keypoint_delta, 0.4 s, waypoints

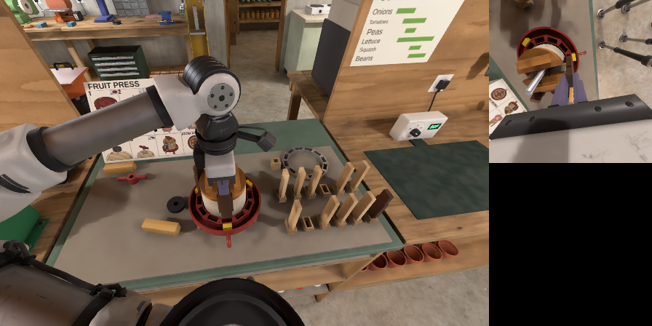R -46 353 273, 0 100 0, 14 0 -99, 11. Base. Camera 1469, 0 72 70, 100 0 0

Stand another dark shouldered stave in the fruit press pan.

R499514500500501489497501511 B500500500
